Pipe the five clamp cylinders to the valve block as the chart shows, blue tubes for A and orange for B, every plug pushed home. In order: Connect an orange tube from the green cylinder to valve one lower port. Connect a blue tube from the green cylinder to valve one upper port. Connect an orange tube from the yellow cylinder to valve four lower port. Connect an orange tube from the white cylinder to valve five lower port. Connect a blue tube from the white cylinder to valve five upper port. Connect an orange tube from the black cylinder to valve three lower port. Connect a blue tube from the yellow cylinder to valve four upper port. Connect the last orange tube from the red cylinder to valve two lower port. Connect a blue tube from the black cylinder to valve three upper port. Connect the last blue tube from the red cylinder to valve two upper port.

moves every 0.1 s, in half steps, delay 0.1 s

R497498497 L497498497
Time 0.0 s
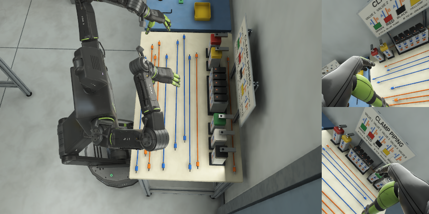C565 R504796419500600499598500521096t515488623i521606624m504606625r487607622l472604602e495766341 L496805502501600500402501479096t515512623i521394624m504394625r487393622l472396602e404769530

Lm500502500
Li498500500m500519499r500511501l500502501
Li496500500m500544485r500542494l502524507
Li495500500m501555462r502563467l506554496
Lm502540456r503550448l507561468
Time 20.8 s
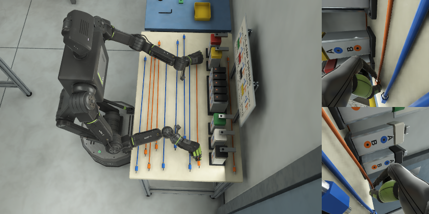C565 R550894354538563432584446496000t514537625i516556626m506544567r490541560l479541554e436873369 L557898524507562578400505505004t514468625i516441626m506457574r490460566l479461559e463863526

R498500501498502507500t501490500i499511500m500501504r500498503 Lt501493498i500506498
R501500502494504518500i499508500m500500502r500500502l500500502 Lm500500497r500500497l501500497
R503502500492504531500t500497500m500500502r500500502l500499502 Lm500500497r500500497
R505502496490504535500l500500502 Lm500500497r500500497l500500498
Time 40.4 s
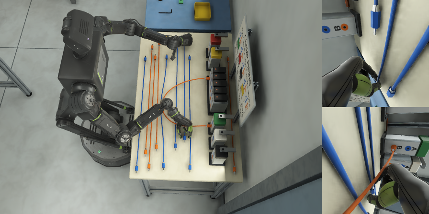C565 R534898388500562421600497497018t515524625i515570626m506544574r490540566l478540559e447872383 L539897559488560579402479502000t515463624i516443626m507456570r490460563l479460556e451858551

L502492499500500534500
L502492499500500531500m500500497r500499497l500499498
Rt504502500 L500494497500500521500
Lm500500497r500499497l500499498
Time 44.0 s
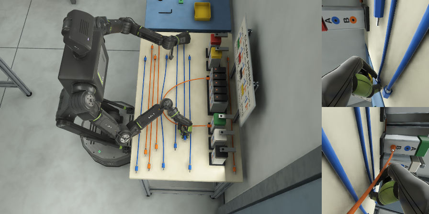C565 R534898388501562421600495497003t514532625i516556626m507544566r490542559l478541553e447872383 L538898563503562579400504501003t515467625i516442626m506457574r490460566l479461559e443859556

Li502513495m500500497r500500497
Lt501486495i502514495m500500497r500500497l501499497
R496498498t502511498i502489497 Lt502483494i503516494m500500497r500500497
R492492497501500502500t502514496i502485495m500500499r500501499 L494490500501500502500t503475491i504524490m500500497r500500497l500500498
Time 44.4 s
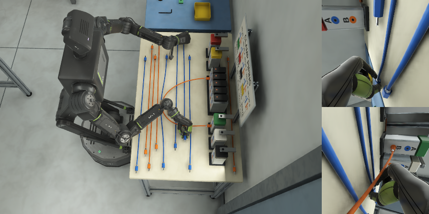C565 R534898388501562421600495497003t514532625i516556626m507544566r490542559l478541553e447872383 L538898563503562579400503501002t515466624i516443625m506456571r490460562l479460556e443859556

R483484496501500504500t502515496m500501498r500501498l500501499 L484482500501502504500t504475490i505525489m500500497r500500497l500500498
R461476497500500506500l500501498 L462476501501502504500t504475490m500500497l500500498
R438474498500502506500m500501498 L440476504501500504500i504526488m500500497r500499498l500499498
R415482499500502506500t502516495i503483494r500500499 L420480505500500503500
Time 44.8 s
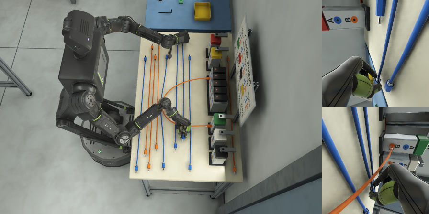C565 R528895388499562422600498498003t514532625i516556627m507545564r490543557l478542552e442874380 L533895563503561579400501503001t515465624i516443626m506456566r490460558l479460553e438857561

R399488499t502519494i503481492 L406486504m500500497r500499498l500499498
R392492500t503522493i504478491 L399490505500502500500
R394490499500504500500t503524491i504476489 L402490505e435454547
R405478500t503527490i505474488e432516500 L412478504501500502500i505525488m500499499r499498499
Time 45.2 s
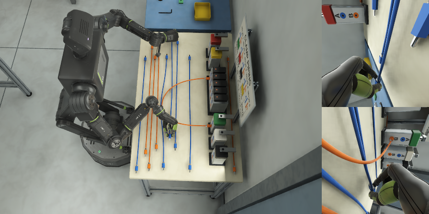C565 R510893389498562422600500497003t514532625i516555626m507545563r490543556l478542551e432877376 L516893564503562579400500504001t515465624i516443626m506456564r490459557l478459551e426853568

R423464500498500501500t504529488i505472486e429520524 L427462504501502502500
R456450501498492501500e445518534 L459450498501510502500
R490444498497484500500e469512532 L492444491500516500500
R523448496497474500500t504525491i504475489r499501499e493506516 L524448485500526500500
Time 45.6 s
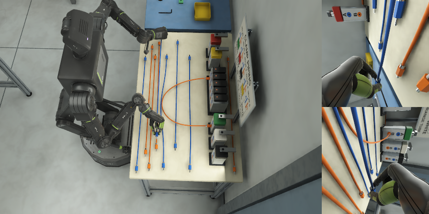C565 R494886389500563422600500499002t513533625i516555626m507545563r490543556l478542551e418881379 L501886565507561579400500508001t515465624i516443626m506455563r490457556l478459551e417840578

R543456498497468500500t504517495i503482493m500500499l500500499 L543454482501532502500
R552460500499464498500t504516495i502484494 L551458477501536502500
R552462500500462500500t504518494i502481492 L552460474500536500500
R551466501500464500500t504521493i504479491 L551464467499536498500
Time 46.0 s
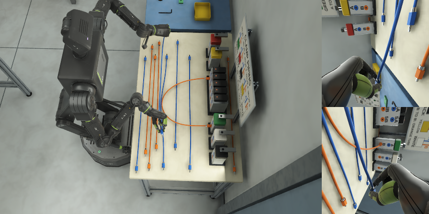C565 R504875390520561424597500525003t514532625i516555626m507545562r489543556l478542550e422880377 L511875560526561575406499534001t515465624i516443626m506455563r490457556l478459551e420829582

R552468503499464498500t504524492i505476490 L551466459499538498500
R552472505499462498500t504526490i505474488 L551470451502538499500
R552474505502462499500t504529489i506472487 L549474447502538499500
R552476505502464499500t504528489 L550476441500538500500
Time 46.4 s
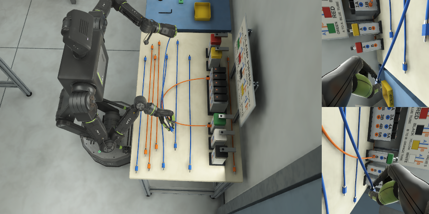C565 R515869391538560430588501548003t514533625i516555626m507545562r489543556l478542550e427877371 L522869552544560567417500555001t515465624i516443626m506455563r490457556l478459551e423829582

R552478505500462500500 L550478439499538498500
R551482507500462500500 L548480430499538498500
R549484505502462499500 L546482421499538498500
R548486507502464499500 L545484417499536498500
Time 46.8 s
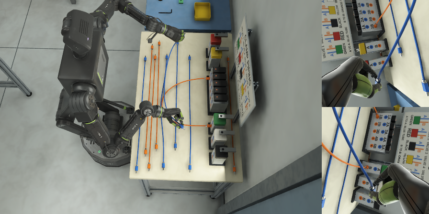C565 R529864393558560445569501573002t514533625i516555626m507545562r489543556l478542550e435869360 L535864536563560550438500578001t515465624i516443626m506455563r490457556l478459551e433834578

R549488508502464499500 L545486414500536500500
R546490511500462500500 L541488412500538500500
R541490507500462500500 L535488409499538498500
R531492508502464499500 L527490406499536498500
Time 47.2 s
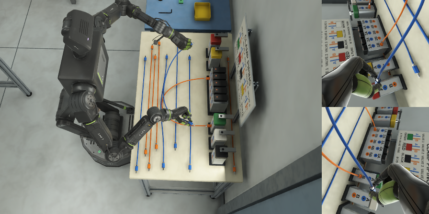C565 R539862396569560460549501587002t514533625i516555626m507545562r489543556l478542550e440863354 L544862519573560534458499591001t515465624i516443626m506455563r490457556l478459551e442837573

R523496509502466499500 L520492401499534498500
R521496509502468499500 L515494400499532498500
R521496509500468500500 L515496400500532500500
R522502507500470500500t504525491i505475489 L519500408500530500500
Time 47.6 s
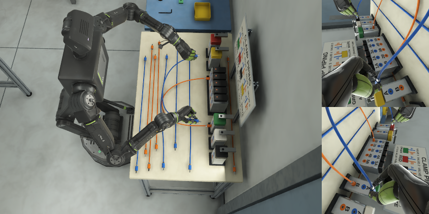C565 R546861399578560482522500597002t514533625i516555626m507545562r489543556l478542550e445854347 L550861494580559511486500599001t515465624i516443626m506455563r490457556l478459551e457840563

R526510506502474499500t504522492i504478490 L523506420499526498500
R534522505502482499500t504520493i504480491 L534518444499518498500
R539530503500490500500t503514496i503485495 L542526469500510500500
R535528501 L536526487500506500500
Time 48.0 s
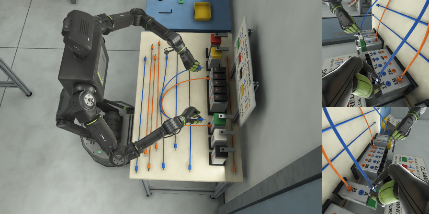C565 R553864401580559496506500600003t514533625i516556626m507545562r489543556l478542550e450852349 L557864478581559498503500600001t515465624i516443626m506455563r490457556l478459551e466841553

R523522502 L526518496
R508510501i501484494 L510508499
hold
hold
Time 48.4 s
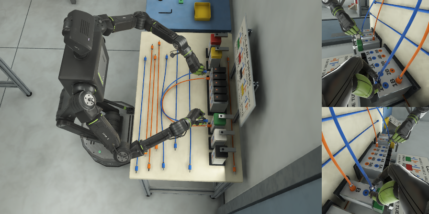C565 R558869401580559496505500600003t515532625i516555627m507545562r489543556l478542550e452852351 L562867477581559496505500600001t515465624i516443626m506455563r490457556l478459551e468841551

hold
hold
hold
R497496503 L498498501
R497496503 L497500503
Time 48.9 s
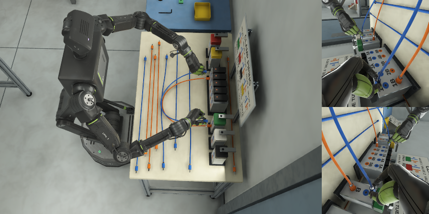C565 R558869401580559496505500600003t515532625i516555626m507545562r489543556l478542550e452852351 L562867477581559497504500600001t515465624i516443626m506455563r490457556l478459551e468841551

hold
R498498501
hold
hold
hold
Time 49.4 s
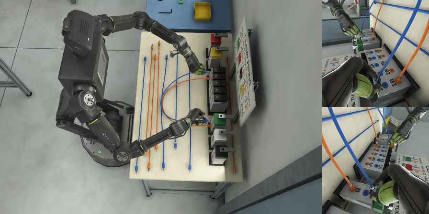C565 R558868401580559496505500600003t515532625i516555626m507545562r489543556l478542550e452852351 L562868478581559497504500600001t515465624i516443626m506455563r490457556l478459551e468841551

hold
R500504500500498503500 L500502500
R504510502500496506500 L504510499500500503500
R508518501499496508500 L510520499501500507500
R510522499499494511500 L511524498499500508500
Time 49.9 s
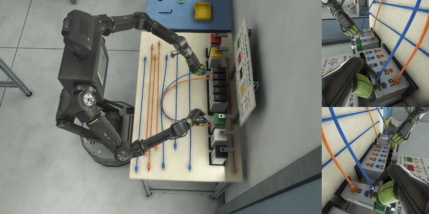C565 R559870402579562498503500600003t515532625i516555626m507545562r489543556l478542550e453852352 L563869478580560497504500600001t515465624i516443626m506455563r490457556l478459551e468841550

R510520499501496510500 L510520499501500507500
R506514500501496507500 L506514500501500504500
R500506500501498504500 L500506500
L497500500
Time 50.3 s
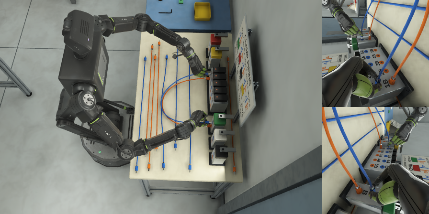C565 R561875401575567500500500600003t515532625i516555626m507545562r489543556l478542550e456851355 L565874477577564497504500600001t515465624i516443626m506455563r490457556l478459551e470842547

L497496500500500500500
Rt501516495
hold
hold
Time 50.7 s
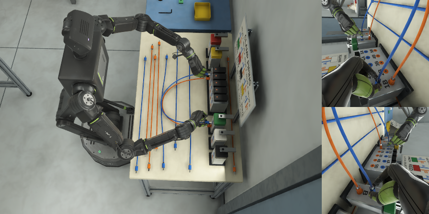C565 R561875401574567500500499600003t514532625i516555626m507545562r489543556l478542550e457851355 L565874477577564497504500600001t515465624i516443626m506455563r490457556l478459551e470842547

R498496501
hold
hold
R500498500498502501500 L500500500
R503500500498506501500 L503500500
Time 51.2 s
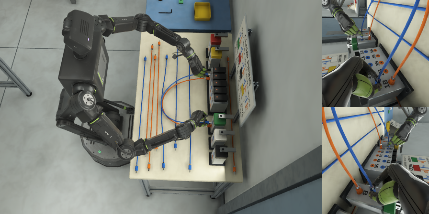C565 R561875402574567500500499600003t514532625i516556626m507545562r489543556l478542550e457851355 L565874477577564497504500600001t515465624i516443626m506455563r490457556l478459551e470842547

R506498500 L506498500
R508498501 L507498499
L506498498
hold
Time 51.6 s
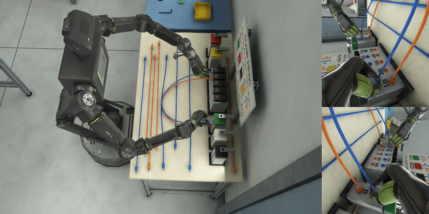C565 R563875401574568498503500600003t514532625i516556626m507545562r489543556l478542550e458851356 L567875477577564497504500600001t515465624i516443626m506455563r490457556l478459551e471842546

hold
hold
R504498499t503518494i503482493l501500501 L507496502t503469485i506530484
R511496498t503519494i503481493 L513496502t504467484i507531483
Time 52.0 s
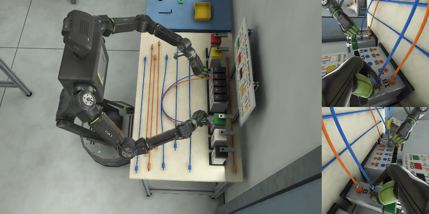C565 R563875401574568498503500600003t514532625i516556626m507545562r489543556l478542550e458850356 L567875477577564497505500600001t516465624i516443626m506455563r490457556l478459551e472842545

R516496497 L517496504i507532483
R517498496t502522492i504478491 L518498503
R517498496t503525490i505474488 L520496504
R517498496t503528488i506471486 L521496506
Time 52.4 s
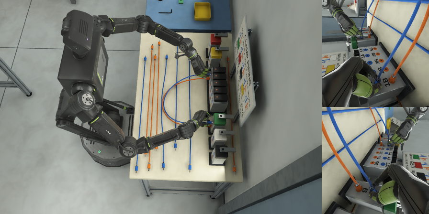C565 R565875401573568498502500600003t515533625i516555627m507545562r489543556l478542551e461849358 L569875477576565496505500600001t516465624i516443626m506455563r490457556l478459551e473841543

R520498493t503531487i505469484 L524496506
R522500492t503534484i506466481 L528498508
Rt504535484i507465480
R516500494
